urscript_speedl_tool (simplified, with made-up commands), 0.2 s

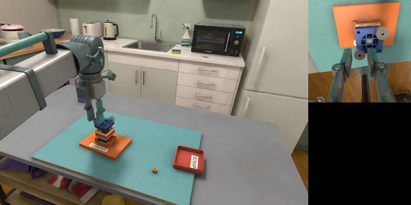R -181 347 532, 0 100 0, 90 0 -44, 27. Camera 1271, 2 47 88, 100 -4 0

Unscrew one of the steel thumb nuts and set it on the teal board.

speedl(in_tool([0.000, -0.001, -0.009, 0.01, 0.00, 1.62]), a=5)
rq_move(183)
